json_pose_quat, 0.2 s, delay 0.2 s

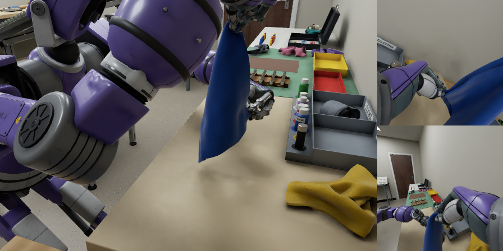R 508 43 370, -33 59 -74, 61 73 31, 0, tips 14 40 125, 23 52 126, 7 47 125, -10 43 56. L 540 121 153, -9 -97 -22, -100 9 -2, 0, tips 14 -40 125, 23 -48 125, 5 -49 126, -10 -43 56. Base. Camera 629 -566 455, -30 84 -45, 94 34 0
{"right": {"position": [0.508, 0.043, 0.370], "rotation": [0.260, -0.267, -0.893, -0.254], "gripper": 0.000, "thumb": [0.014, 0.040, 0.125], "index": [0.023, 0.052, 0.126], "middle": [0.007, 0.047, 0.125], "ring": [-0.010, 0.043, 0.056]}, "left": {"position": [0.540, 0.121, 0.153], "rotation": [0.457, 0.522, -0.581, 0.427], "gripper": 0.000, "thumb": [0.014, -0.040, 0.125], "index": [0.023, -0.048, 0.125], "middle": [0.005, -0.049, 0.126], "ring": [-0.010, -0.043, 0.056]}, "base": [0.000, 0.000, 0.000]}

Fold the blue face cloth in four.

{"right": {"position": [0.521, 0.021, 0.362], "rotation": [0.219, -0.242, -0.916, -0.232], "thumb": [0.018, 0.071, 0.110], "index": [0.020, 0.037, 0.119], "middle": [0.004, 0.033, 0.117]}, "left": {"position": [0.547, 0.132, 0.174], "rotation": [0.389, 0.551, -0.635, 0.378], "thumb": [0.019, -0.072, 0.110], "index": [0.019, -0.034, 0.119], "middle": [0.005, -0.035, 0.117]}}
